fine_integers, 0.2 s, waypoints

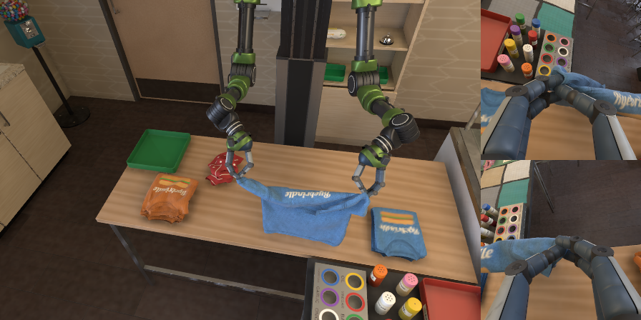R 724 -128 349, 70 11 -70, 3 -99 -13, 0, tips 0 -2 140, 12 1 143, -12 7 145. L 719 285 349, 70 -9 -71, 7 -98 19, 0, tips 0 1 140, 12 -6 145, -12 -2 142. Base. Camera 1405 88 1190, -65 -20 -73, -23 97 -6
72366,-12824,34905,-27851,361,-11422,0,0,-168,14015,1151,116,14260,-1151,734,14540,71927,28467,34931,27592,2056,11265,0,0,72,13961,1151,-583,14471,-1151,-218,14219,0,0,0

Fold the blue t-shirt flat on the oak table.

71577,-12821,31684,-28171,315,-10989,0,0,1674,12832,1151,-1196,13505,-1152,-1333,13387,71235,28513,31789,27944,2165,10810,0,0,-1655,12853,1152,1339,13436,-1151,1093,13505,1,-3,-2
